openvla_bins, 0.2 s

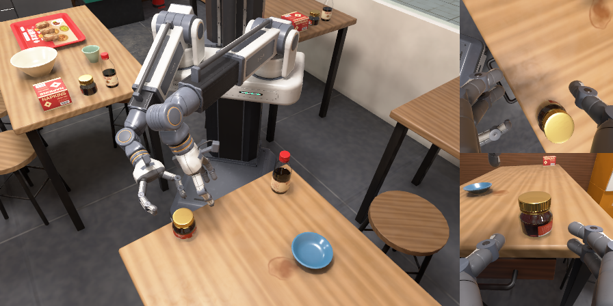R -178 138 987, 57 72 -38, -80 41 -44, 77, tips 0 -48 146, 12 46 146, -12 47 146. L -54 96 932, 40 73 55, 6 58 -81, 81, tips 0 50 145, 12 -48 147, -12 -48 146. Camera 833, 1 -72 -69

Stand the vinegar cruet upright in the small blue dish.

128 127 128 128 128 128 157 128 128 128 128 128 128 128 128 128 159 108 145 127 173 102 164 128 128 128 128 128 128 128 128 128
